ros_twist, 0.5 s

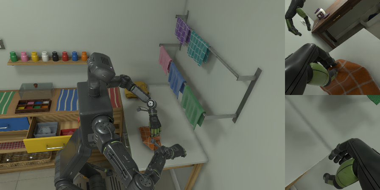R 473 -244 332, 30 11 -95, 88 35 32, 35, tips 15 22 124, 21 71 125, 4 71 125, -13 73 122, -28 75 109. L 413 7 253, -2 -26 -96, 7 96 -26, 0, tips 17 -46 121, 21 -59 126, 4 -55 124, -13 -52 122, -27 -54 109. Base. Camera -48 -923 1383, 28 75 -60, 95 -28 10

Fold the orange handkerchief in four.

right_twist: {linear: {x: 0.000, y: 0.001, z: 0.000}, angular: {x: 0.00, y: 0.00, z: 0.00}}
right_gripper: {position: 0.035}
right_thumb: {thumb_x: 0.000, thumb_y: 0.000, thumb_z: 0.000}
right_index: {index_x: 0.000, index_y: 0.000, index_z: 0.000}
right_middle: {middle_x: 0.000, middle_y: 0.000, middle_z: 0.000}
right_ring: {ring_x: 0.000, ring_y: 0.000, ring_z: 0.000}
right_little: {little_x: 0.000, little_y: 0.000, little_z: 0.000}
left_twist: {linear: {x: 0.002, y: 0.023, z: 0.007}, angular: {x: -0.07, y: 0.00, z: 0.00}}
left_gripper: {position: 0.001}
left_thumb: {thumb_x: 0.000, thumb_y: 0.000, thumb_z: 0.000}
left_index: {index_x: 0.000, index_y: 0.000, index_z: 0.000}
left_middle: {middle_x: 0.000, middle_y: 0.000, middle_z: 0.000}
left_ring: {ring_x: 0.000, ring_y: 0.000, ring_z: 0.000}
left_little: {little_x: 0.000, little_y: 0.000, little_z: 0.000}
cmd_vel: {linear: {x: 0.000, y: 0.000}, angular: {z: 0.000}}
